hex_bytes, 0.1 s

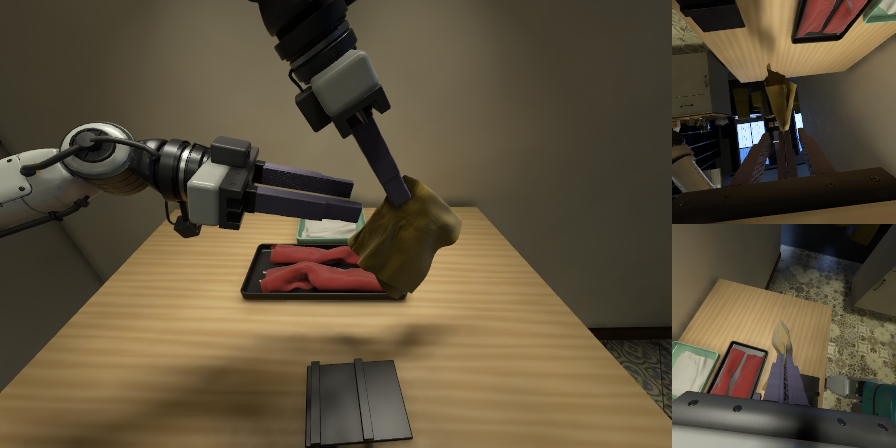R 78 153 296, 52 85 8, 14 1 -99, 3. L 13 161 291, 97 24 11, -11 0 99, 51. Base. Head 0 34. Camera 453, 0 57 82, 100 0 0

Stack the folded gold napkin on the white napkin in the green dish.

800800800800800800FFF83582280C87380181E942800800800800800
